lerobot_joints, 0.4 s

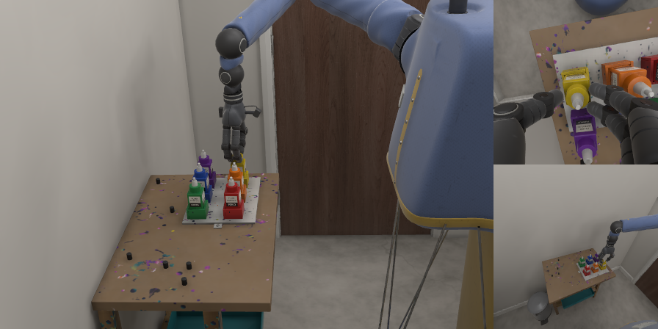R joints 113 56 -120 124 -74 4 79, 613 -334 123, 0 0 -100, 23 97 0, 35, tips 0 -30 177, 15 28 178, -15 28 178. Torso joints 722. Base. Camera 412 1325 946, 9 -88 -46, -100 -7 -6
{"j1.pos": 112.5, "j2.pos": 55.7, "j3.pos": -120.3, "j4.pos": 124.4, "j5.pos": -73.7, "j6.pos": 3.9, "j7.pos": 79.3, "grip.pos": 23, "thumb_x.pos": 0.0, "thumb_y.pos": -29.6, "thumb_z.pos": 177.0, "index_x.pos": 15.2, "index_y.pos": 28.1, "index_z.pos": 178.0, "middle_x.pos": -15.2, "middle_y.pos": 28.0, "middle_z.pos": 178.0, "t1.pos": 722.0, "forward.pos": 0.0, "left.pos": 0.0, "turn_left.pos": 0.0}

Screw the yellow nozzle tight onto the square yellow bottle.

{"j1.pos": 113.5, "j2.pos": 55.2, "j3.pos": -121.6, "j4.pos": 124.2, "j5.pos": -72.8, "j6.pos": 4.0, "j7.pos": 35.3, "grip.pos": 23, "thumb_x.pos": 0.0, "thumb_y.pos": -29.8, "thumb_z.pos": 177.0, "index_x.pos": 15.2, "index_y.pos": 28.2, "index_z.pos": 177.9, "middle_x.pos": -15.2, "middle_y.pos": 27.8, "middle_z.pos": 177.9, "t1.pos": 721.8, "forward.pos": 0.0, "left.pos": 0.0, "turn_left.pos": 0.0}
